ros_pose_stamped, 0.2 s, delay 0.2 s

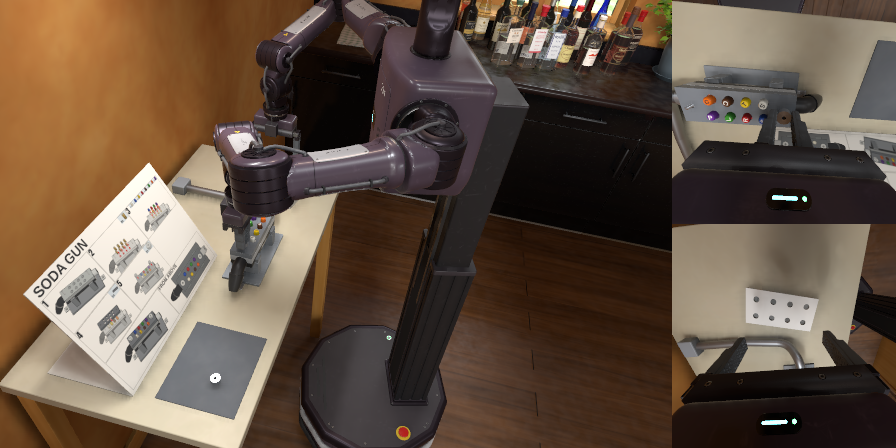R 366 -282 1017, 0 0 -100, -96 27 0, 110. L 427 55 983, 0 0 -100, 28 96 0, 20. Base. Camera 314 929 1812, -9 -75 -66, -100 5 9
right_pose: {position: {x: 0.3656, y: -0.2819, z: 1.0168}, orientation: {x: -0.604, y: 0.797, z: 0.000, w: 0.003}}
right_gripper: {position: 0.1098}
left_pose: {position: {x: 0.4269, y: 0.0553, z: 0.9830}, orientation: {x: -0.142, y: -0.990, z: 0.002, w: 0.001}}
left_gripper: {position: 0.0196}
base: {forward: 0.0000, left: 0.0000, turn_left: 0.000}

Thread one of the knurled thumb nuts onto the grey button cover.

right_pose: {position: {x: 0.3661, y: -0.2817, z: 1.0168}, orientation: {x: -0.603, y: 0.797, z: -0.001, w: 0.002}}
left_pose: {position: {x: 0.4272, y: 0.0561, z: 0.9814}, orientation: {x: -0.386, y: -0.922, z: 0.001, w: 0.002}}
left_gripper: {position: 0.0000}
